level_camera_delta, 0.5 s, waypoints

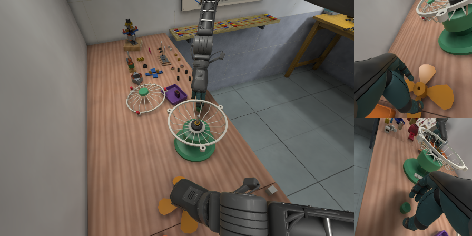R 97 508 534, 1 100 -1, -18 0 -98, 46, tips 14 16 125, 24 77 125, 7 77 125, -10 40 66. L 26 500 117, 1 100 -1, 81 -1 -58, 32, tips 14 -14 124, 15 -79 125, 6 -43 74, -10 -40 66. Base. Camera 560, -1 76 64, 100 1 0

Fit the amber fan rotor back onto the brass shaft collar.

R497526487500500500492t501505500i500497500m500497500r500500500 L489527509500500500501t500500500i500500500m500500500r500500500 B500500500
